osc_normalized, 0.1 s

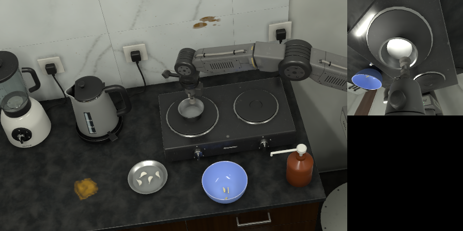R 690 -184 140, 0 0 -100, -34 -94 0, 40. Camera 679 1109 1660, 4 -63 -77, -99 8 -12

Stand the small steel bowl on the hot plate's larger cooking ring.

[-0.071, 0.018, 0.103, 0.000, 0.000, 0.000, -1.00]
